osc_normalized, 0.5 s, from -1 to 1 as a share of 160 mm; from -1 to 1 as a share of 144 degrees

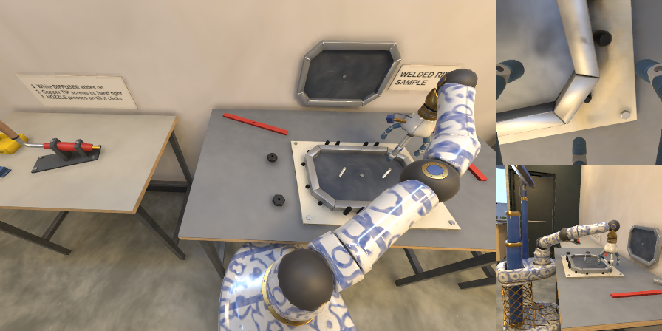R 373 -526 54, 2 3 -100, 51 -86 -2, 123, tips 0 -69 147, 60 35 147, -61 35 147. Base. Camera 14 132 562, 62 -15 -77, -24 -97 0

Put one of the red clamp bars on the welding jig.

[0.444, 0.596, 0.171, -0.012, -0.017, 0.030, -0.28, 0.000, 0.062, -0.001, -0.087, -0.059, 0.000, 0.099, -0.057, 0.000, 0.000, 0.000, 0.000]
